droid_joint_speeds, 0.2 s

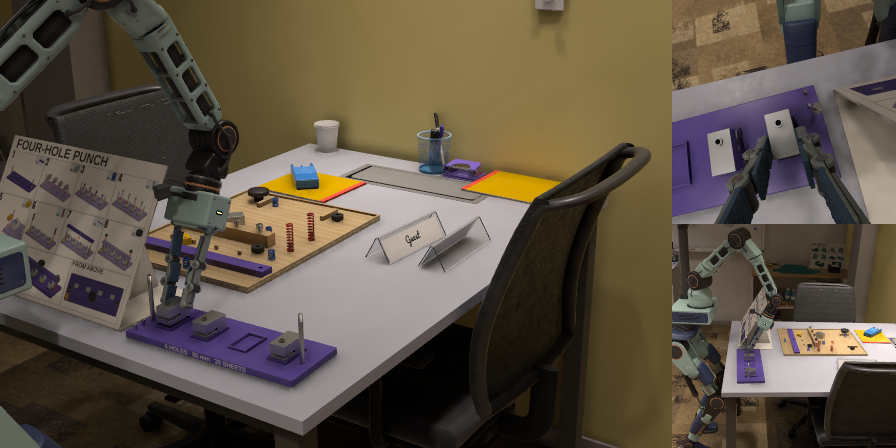R joints 31 42 11 111 -24 54 -9, 332 -181 66, -44 -6 -90, -12 99 0, 29. Torso joints 338. Base. Camera -712 -1403 762, 72 60 -34, 63 -78 -2

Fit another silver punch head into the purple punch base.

[0.05, -0.06, 0.02, 0.09, 0.01, -0.16, -0.02, 0.86, 0.000, 0.000, 0.000, 0.00]
